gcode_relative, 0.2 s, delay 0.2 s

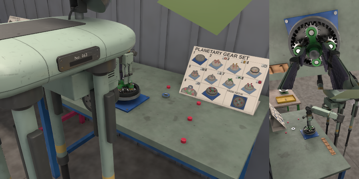R 524 124 126, 0 0 -100, -16 -99 0, 39. Base. Camera -328 -575 600, 72 54 -44, 60 -80 1

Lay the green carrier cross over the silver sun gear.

G91 G1 X-0.1 Y0.1 Z-4.3 A0.0 B0.0 C0.0 S26.8
